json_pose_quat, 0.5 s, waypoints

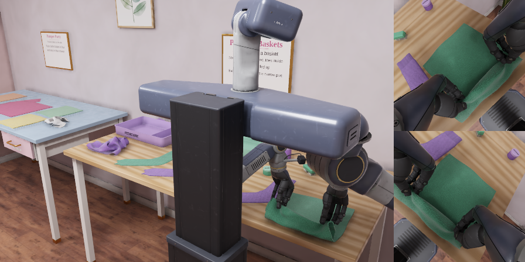R 410 -84 54, -54 2 -84, 83 19 -53, 0, tips 14 42 123, 20 49 124, 4 56 125, -13 48 122, -27 50 109. L 406 77 55, -53 -5 -84, -84 15 52, 0, tips 17 -36 125, 21 -52 126, 5 -50 126, -12 -47 122, -28 -49 109. Base. Camera -668 -458 751, 71 62 -32, 65 -76 -2
{"right": {"position": [0.410, -0.084, 0.054], "rotation": [0.225, -0.612, -0.739, 0.170], "gripper": 0.000, "thumb": [0.014, 0.042, 0.123], "index": [0.020, 0.049, 0.124], "middle": [0.004, 0.056, 0.125], "ring": [-0.013, 0.048, 0.122], "little": [-0.027, 0.050, 0.109]}, "left": {"position": [0.406, 0.077, 0.055], "rotation": [0.227, 0.632, -0.723, -0.163], "gripper": 0.000, "thumb": [0.017, -0.036, 0.125], "index": [0.021, -0.052, 0.126], "middle": [0.005, -0.050, 0.126], "ring": [-0.012, -0.047, 0.122], "little": [-0.028, -0.049, 0.109]}, "base": [0.000, 0.000, 0.000]}

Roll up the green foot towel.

{"right": {"position": [0.423, -0.084, 0.038], "rotation": [0.188, -0.619, -0.749, 0.140], "thumb": [0.018, 0.062, 0.114], "index": [0.020, 0.040, 0.120], "middle": [0.004, 0.049, 0.122], "ring": [-0.013, 0.049, 0.121], "little": [-0.027, 0.051, 0.109]}, "left": {"position": [0.419, 0.078, 0.039], "rotation": [0.190, 0.639, -0.733, -0.133], "thumb": [0.018, -0.063, 0.115], "index": [0.020, -0.038, 0.120], "middle": [0.004, -0.042, 0.122], "little": [-0.027, -0.049, 0.109]}}
